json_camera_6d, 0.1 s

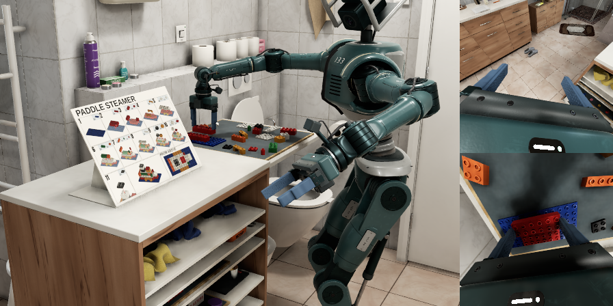R -107 -115 2237, 0 95 30, 84 17 -52, 89. L 92 85 1087, -83 54 -14, -19 -4 98, 110. Base. Camera 1506, 0 -95 -30
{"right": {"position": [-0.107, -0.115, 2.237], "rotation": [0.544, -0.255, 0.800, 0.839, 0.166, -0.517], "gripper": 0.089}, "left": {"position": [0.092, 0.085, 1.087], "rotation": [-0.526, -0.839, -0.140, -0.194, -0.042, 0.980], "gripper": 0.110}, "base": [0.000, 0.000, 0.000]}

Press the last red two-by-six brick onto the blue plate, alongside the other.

{"right": {"position": [-0.107, -0.105, 2.238], "rotation": [0.543, -0.251, 0.802, 0.840, 0.168, -0.516], "gripper": 0.079}, "left": {"position": [0.092, 0.085, 1.088], "rotation": [-0.525, -0.839, -0.139, -0.193, -0.041, 0.980], "gripper": 0.110}, "base": [0.000, 0.000, 0.000]}
